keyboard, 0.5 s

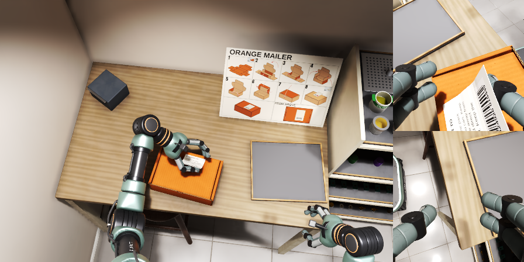R 341 1188 238, -30 88 37, 30 -28 91, 44, tips 0 -31 146, 12 30 146, -12 30 147. L 9 1237 460, 74 62 -28, -52 25 -82, 43, tips 0 31 145, 12 -30 146, -12 -30 146. Base. Camera 1398, 0 91 42, 100 0 0

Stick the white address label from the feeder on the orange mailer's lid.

R> x1 L> a8 f37 s15 k12 q7 j3 thumb 0 0 1
